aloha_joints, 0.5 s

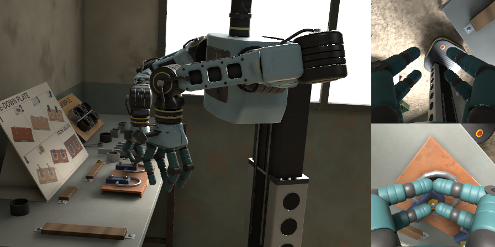R joints 52 58 -83 134 58 -86 -34, 303 -167 34, 0 0 -100, -35 94 0, 0, tips 19 -7 108, 19 7 108, -19 10 110, -19 -10 109. L joints 3 105 -9 132 98 -76 158, 340 337 171, 0 1 -100, 47 -88 -1, 33, tips 19 25 131, 19 -25 131, -19 -25 131, -19 25 131. Torso joints 755. Base. Camera 591 1291 546, -28 -93 -24, -96 28 4
[0.055, 1.836, -0.151, 2.310, 1.702, -1.334, 2.757, 0.30, 0.019, 0.025, 0.131, 0.019, -0.025, 0.131, -0.019, -0.025, 0.131, -0.019, 0.025, 0.131, 0.910, 1.015, -1.446, 2.343, 1.013, -1.499, -0.597, 0.00, 0.019, -0.007, 0.108, 0.019, 0.007, 0.108, -0.019, 0.010, 0.110, -0.019, -0.010, 0.109, 0.755, 0.000, 0.000, 0.000]

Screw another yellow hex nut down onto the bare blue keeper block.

[0.051, 1.834, -0.148, 2.310, 1.701, -1.335, 2.759, 0.30, 0.019, 0.024, 0.131, 0.019, -0.025, 0.131, -0.019, -0.026, 0.131, -0.019, 0.025, 0.131, 0.766, 0.908, -1.296, 2.299, 0.960, -1.600, 0.621, 0.00, 0.019, -0.007, 0.108, 0.019, 0.007, 0.107, -0.019, 0.006, 0.108, -0.019, -0.007, 0.108, 0.755, 0.000, 0.000, 0.000]
